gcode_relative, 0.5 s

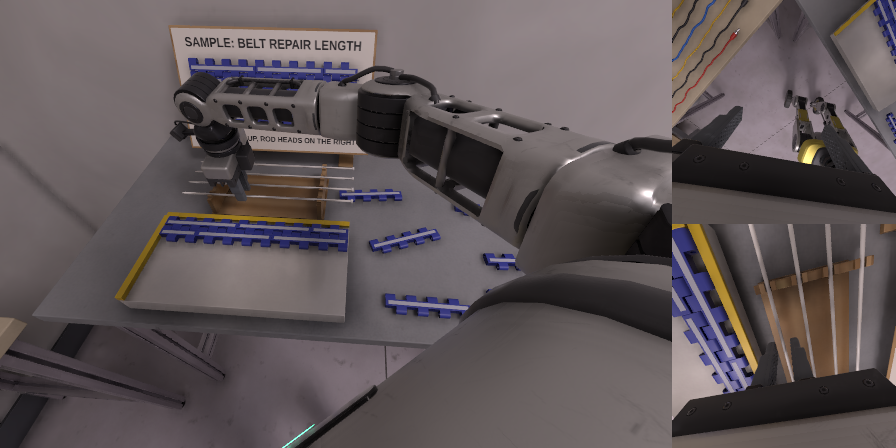R 575 -95 69, 7 -6 -100, 81 -58 9, 19. L 270 300 371, 0 0 -100, 0 -100 0, 110. Base. Head -32 51. Camera 105 -40 483, 54 -33 -78, -53 -85 0

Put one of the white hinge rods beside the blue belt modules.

T1 G91 G1 X0.5 Y-0.1 Z-12.4
